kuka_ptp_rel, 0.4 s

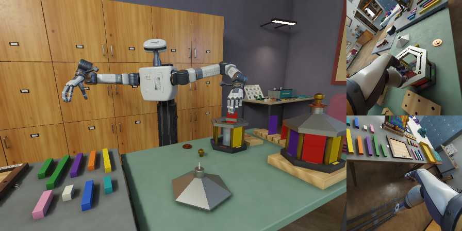R joints 94 57 -80 104 68 -77 47, 601 -270 283, 0 0 -100, 100 0 0, 96, tips 15 -12 123, 21 106 124, 4 106 125, -13 107 122, -28 104 102. L joints 67 120 -84 106 126 -38 -44, 337 594 180, 10 0 -100, -98 20 -9, 0, tips 14 -39 124, 23 -53 126, 6 -54 125, -10 -43 56, -22 -42 50. Torso joints 650. Base. Camera 1306 611 368, -91 -35 -21, -35 93 -4

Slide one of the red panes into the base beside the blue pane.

L: PTP_REL {A1 0.37, A2 -0.64, A3 -2.00, A4 -0.24, A5 0.18, A6 1.49, A7 -1.03}
